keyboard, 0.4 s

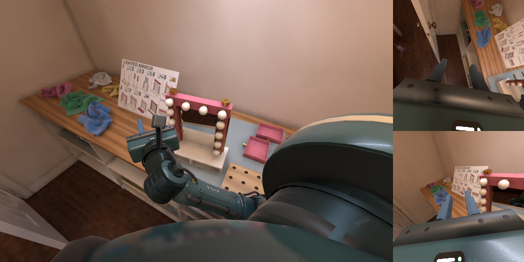R -138 286 333, -39 9 92, 92 0 39, 30. L -470 119 114, -46 71 54, 76 0 65, 54. Base. Head -35 44. Camera 605, 0 70 72, 100 0 0

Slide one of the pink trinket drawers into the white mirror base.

B -10 -21 6.9
